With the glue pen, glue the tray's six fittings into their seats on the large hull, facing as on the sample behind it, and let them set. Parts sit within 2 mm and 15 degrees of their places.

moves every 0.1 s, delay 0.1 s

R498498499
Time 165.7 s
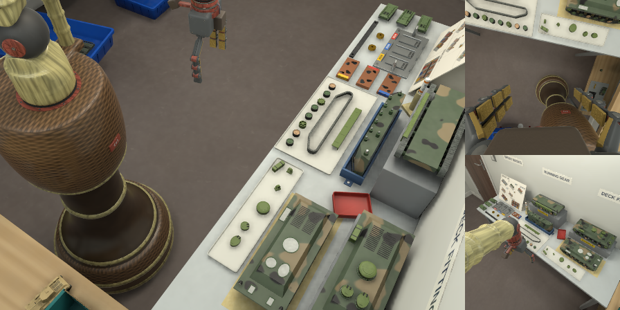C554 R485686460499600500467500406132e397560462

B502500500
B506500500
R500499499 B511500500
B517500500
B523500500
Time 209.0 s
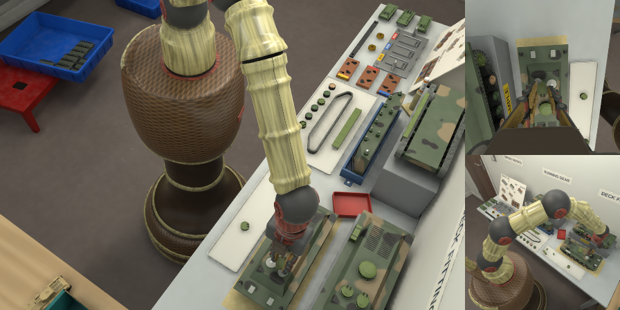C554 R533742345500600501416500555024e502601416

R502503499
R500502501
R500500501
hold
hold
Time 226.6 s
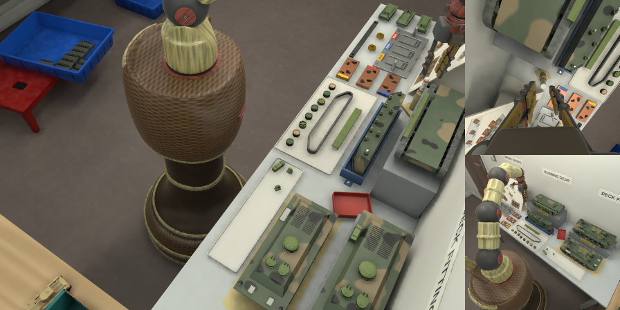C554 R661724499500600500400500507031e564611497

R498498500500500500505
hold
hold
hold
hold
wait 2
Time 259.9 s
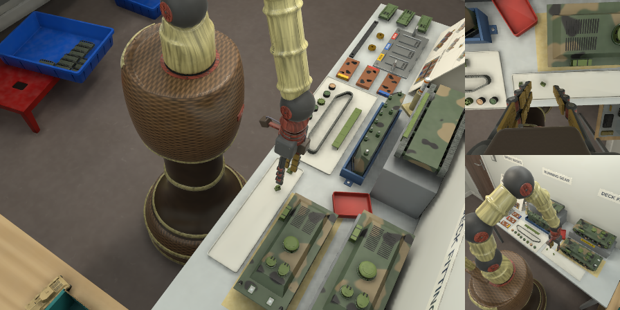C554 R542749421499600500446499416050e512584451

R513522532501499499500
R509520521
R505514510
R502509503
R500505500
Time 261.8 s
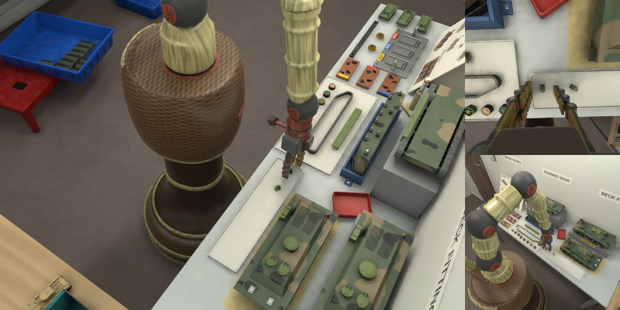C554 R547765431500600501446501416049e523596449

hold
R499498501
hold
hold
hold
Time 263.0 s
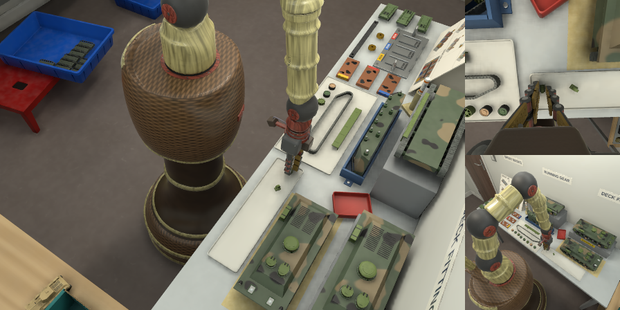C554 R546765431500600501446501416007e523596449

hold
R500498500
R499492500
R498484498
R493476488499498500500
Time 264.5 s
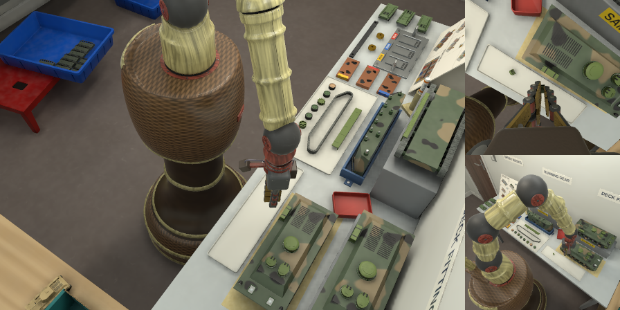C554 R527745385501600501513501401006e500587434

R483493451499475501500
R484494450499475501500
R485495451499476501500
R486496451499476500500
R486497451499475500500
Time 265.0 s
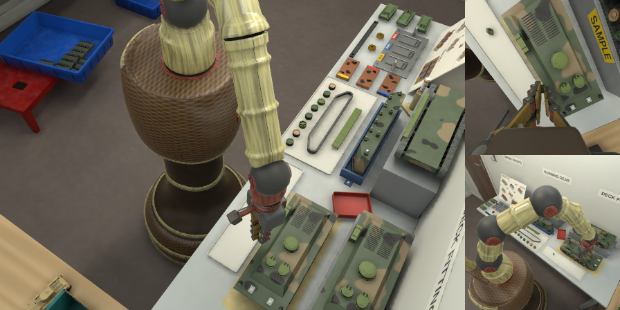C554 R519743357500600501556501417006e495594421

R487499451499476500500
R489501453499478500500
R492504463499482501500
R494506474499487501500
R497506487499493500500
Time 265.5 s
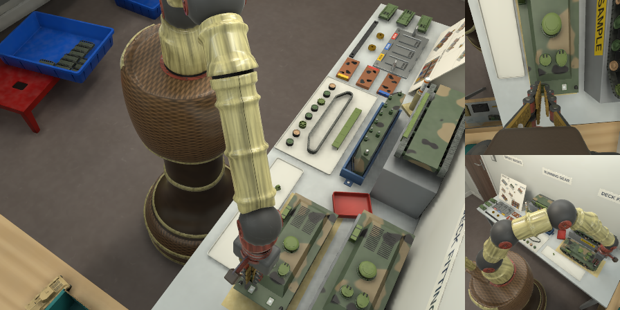C554 R514745335499600501583501444006e492605409

R499505496499497500500
R499503501
R500502502499500500500
hold
hold
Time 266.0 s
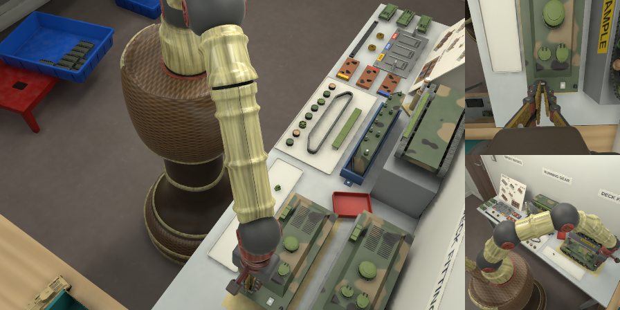C554 R514747333499600500584501446006e492607408

hold
hold
hold
R499498502
hold
R499498502
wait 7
R500502501
R499506501
R499506501
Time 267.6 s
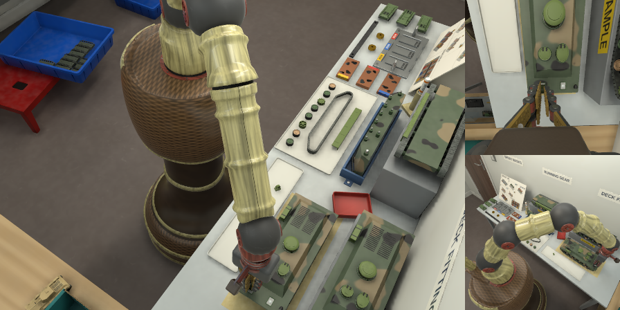C554 R514748334499600500584501446006e493608407

R499503500
R500501501
R500501501
hold
R500500501
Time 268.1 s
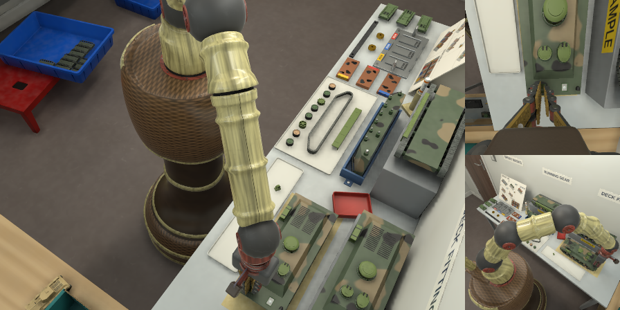C554 R514751333499600500584501446006e493609407

hold
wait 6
R499499502500499500512
hold
hold
hold
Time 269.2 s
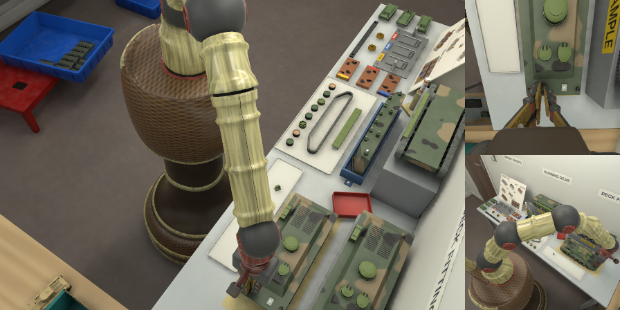C554 R514751333499600501585501447006e493609407

hold
hold
R500495501
R500488501
R500478503
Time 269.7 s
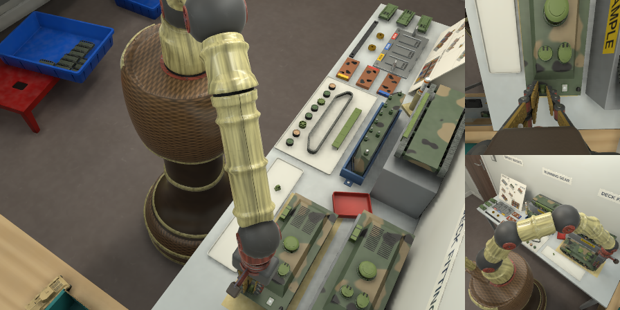C554 R514750333499600501585501447018e493608407

R501465509499501499500
R504462521500503500500
R509469536500505500500
R513483547500507500500
R514493551501509500500
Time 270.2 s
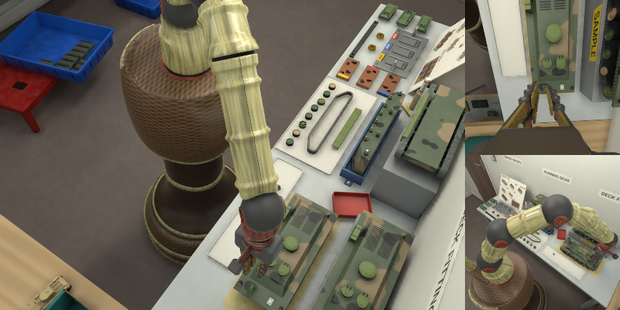C554 R517735345500600499581500442018e493593420

R514501552501510500500
R513506551501510500500
R513509551501510500500
R513511551501511499500
R513513551501511499500
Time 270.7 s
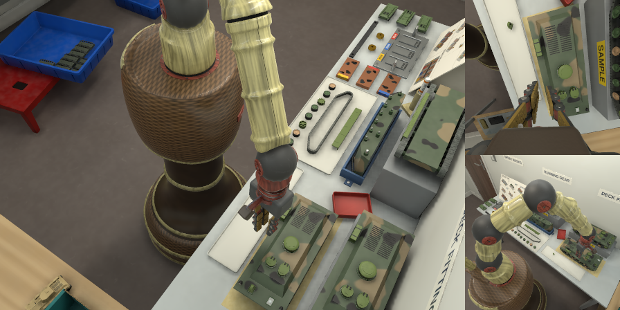C554 R524738372499600500569500428018e497586433

R513514550500510499500
R513516549500510500500
R512517549501510500500
R512519548501510499500
R512520547501510499500
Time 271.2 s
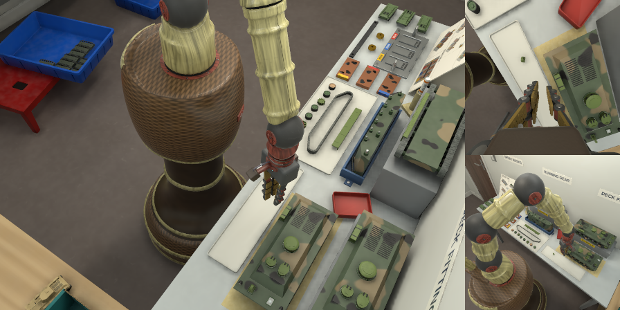C554 R531747399499600500553500415018e505586441

R510520541501510499500
R507518531500508499500
R504515520500505500500
R502511509
R501507503501501499500
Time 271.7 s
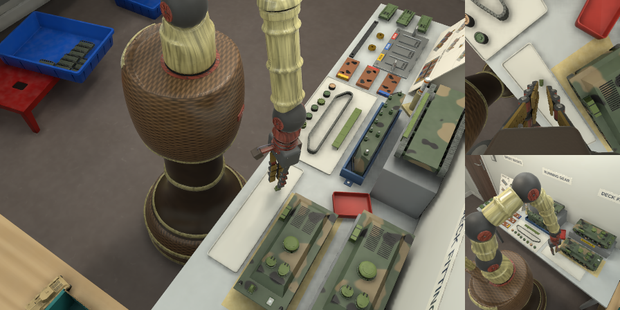C554 R536758416499600499541500409018e512591443

R499504501
R499501501
hold
hold
hold
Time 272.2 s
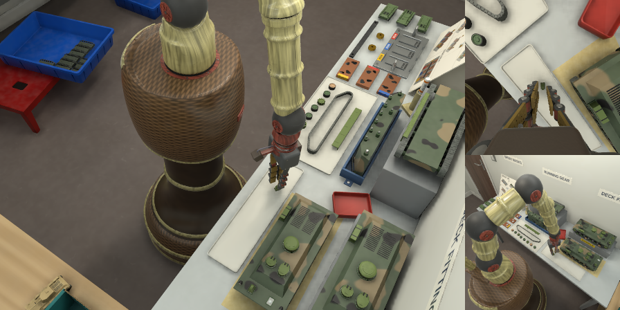C554 R536760416500600500540500408018e513592442

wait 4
R499502500500501500500
R498506500
R498509500
R499509501
R500506501
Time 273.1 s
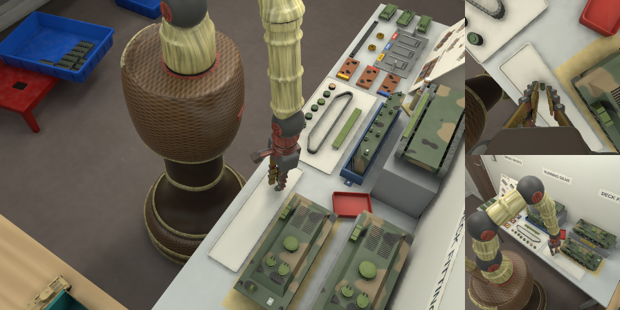C554 R536763415500600501540501408018e514596440

R500503501
hold
hold
hold
R499499501500500500489
hold
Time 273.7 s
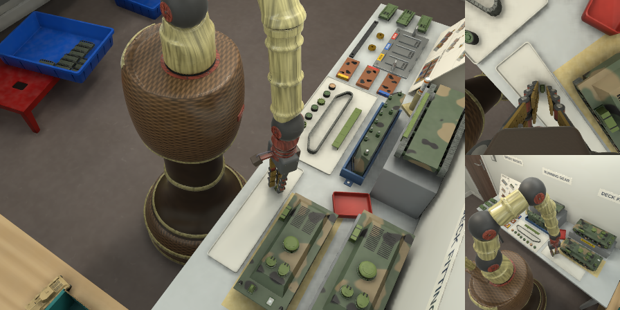C554 R536765415500600501540501408018e515597439

hold
hold
hold
hold
R499495501
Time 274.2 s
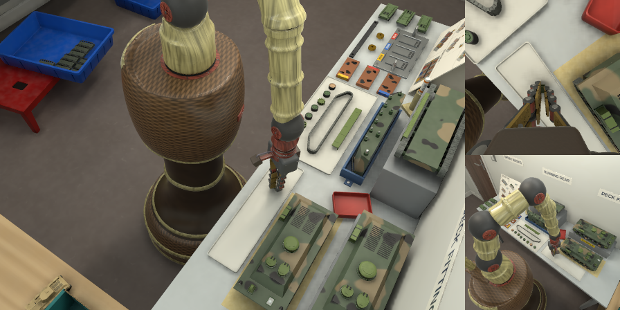C554 R536765415500600501540501408006e515597439

R499488500
R495481492
R488475479499499500500
R483473468500496500500
R482475460500494500500
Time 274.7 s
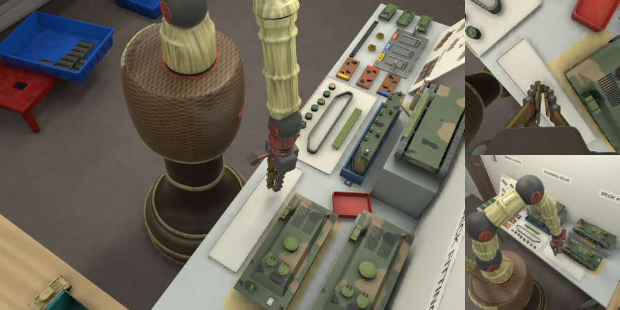C554 R531755407500600500542500409006e507590440

R483478455500492501500
R484480454500491501500
R486482453500490501500
R487484452499489501500
R489486451499489501500
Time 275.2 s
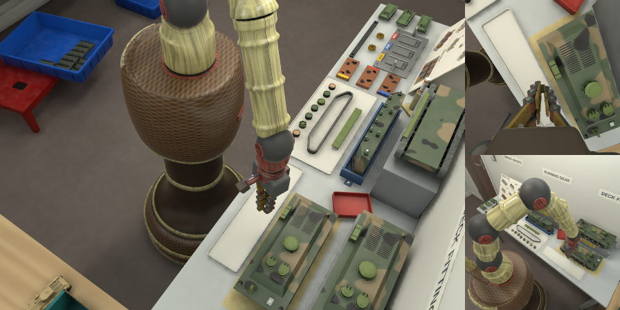C554 R524745381500600501557501418006e498588432

R492488450499490500500
R494490450499490500500
R496492450499490500500
R499493449499490501500
R501496449499490501500
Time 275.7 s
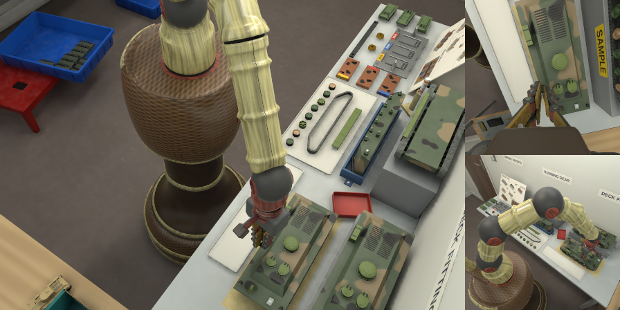C554 R521741353500600501572501431006e496596420

R503499450499490500500
R506502451499490500500
R507505458499491500500
R506508470499493500500
R504509483498495499500
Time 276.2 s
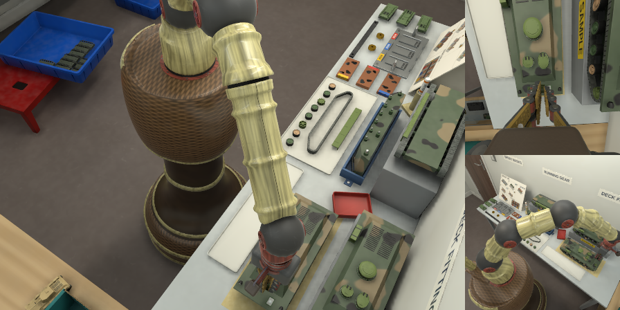C554 R524744328499600502583501444006e498610407

R502507493
R500504499
R500502501
hold
R500500501500500500500
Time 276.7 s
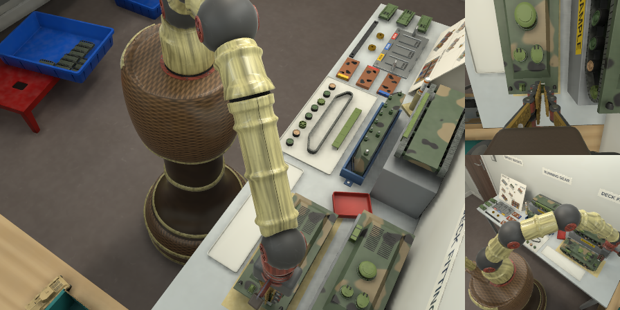C554 R525747326500600500584500446006e498613405

hold
R499498502
hold
hold
hold
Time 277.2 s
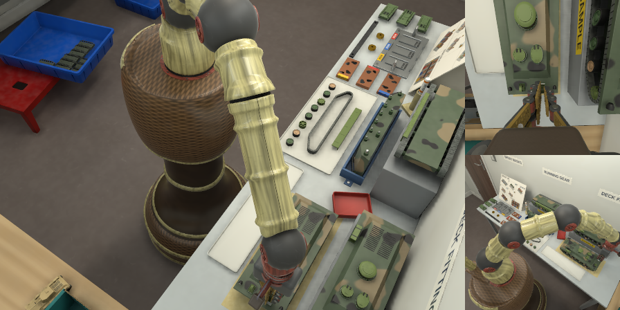C554 R525747326500600500584500446006e498613405

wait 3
R499502500
R499506500
R499506500
R500503500
R500502501
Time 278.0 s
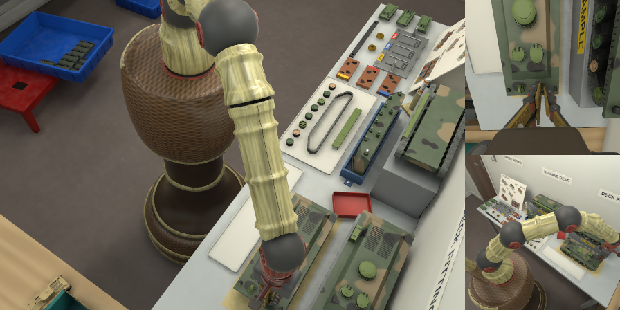C554 R525750326500600500584500446006e498615404

R499501502
R499501502
hold
hold
R500499502500500500508
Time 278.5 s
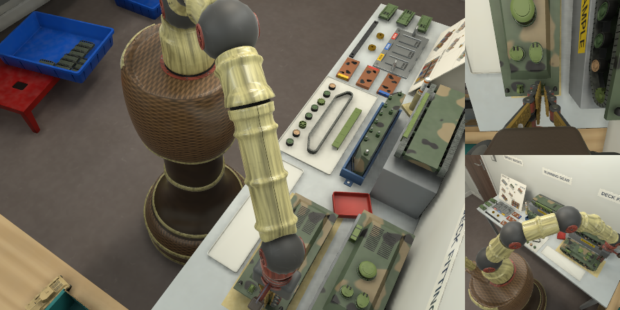C554 R525751326500600500584500446006e498616404

hold
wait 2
R499498501
hold
R499497501
R499491502
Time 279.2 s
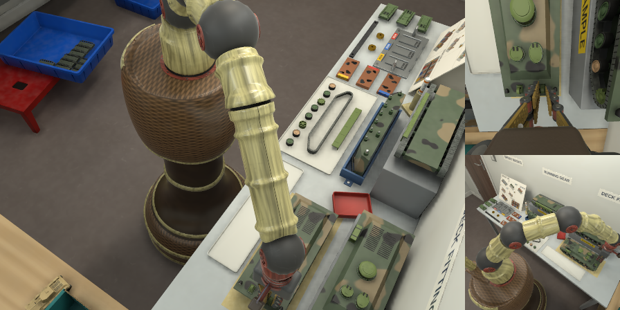C554 R525751326500600500584500446014e498616404

R499482502
R498468504
R497457508
R494452517
R491453524
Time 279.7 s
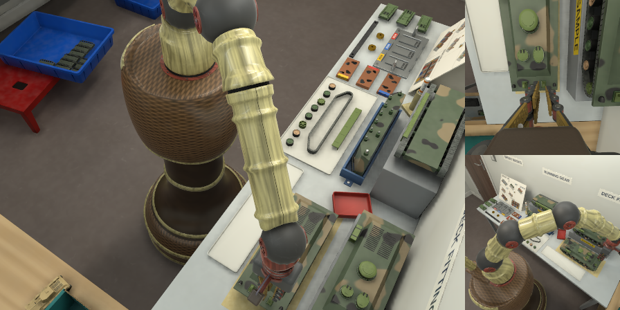C554 R524737328500600500584500446014e496603411

R489457528
R489464529
R491477523
R494488515
R497496508
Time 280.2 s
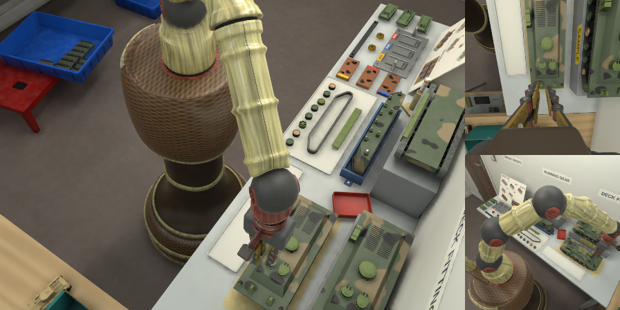C554 R519719341500600499584499446014e492588423

hold
hold
hold
hold
hold
hold
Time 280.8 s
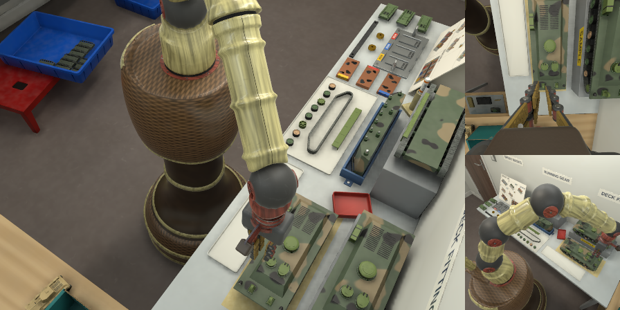C554 R519719342500600500584500446014e491588423

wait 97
R500498501500500500540
R500498501500500500540
R499498501500500500540
R499498502500500500540
R499498502500500500540
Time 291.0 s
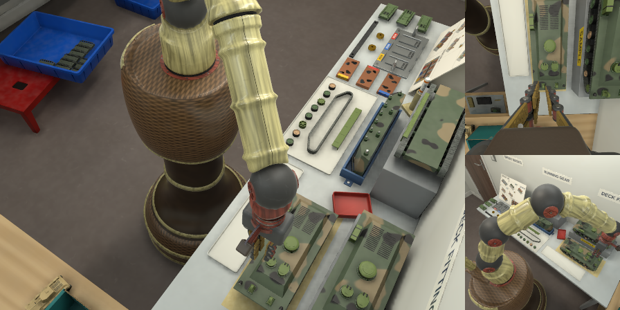C554 R519719342500600501584500446017e492588423

R499498502499500500540
R499498501499500500540
R500498501500500500538
hold
hold
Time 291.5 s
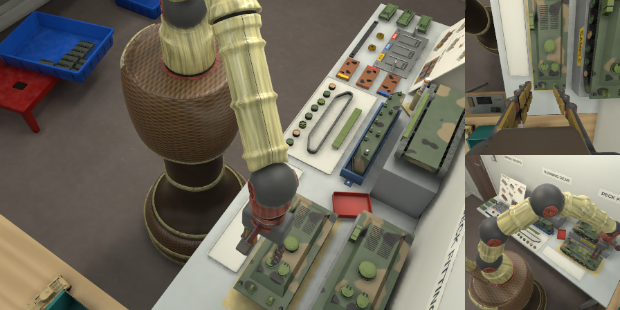C554 R519719342500600500584500446059e492588423

hold
hold
hold
hold
hold
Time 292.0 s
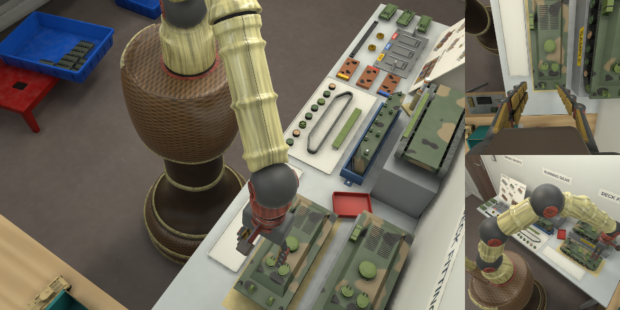C554 R519719342500600500584500446070e492588423

hold
hold
hold
hold
hold
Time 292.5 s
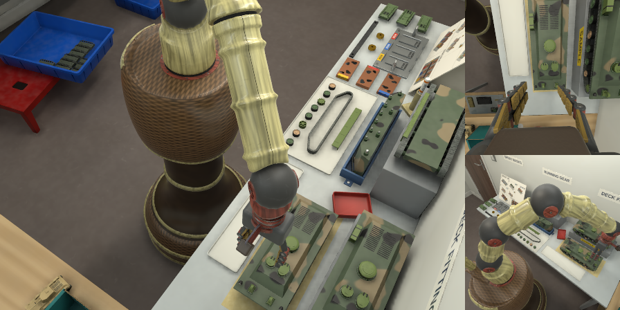C554 R519719342500600500584500446070e492588423

done
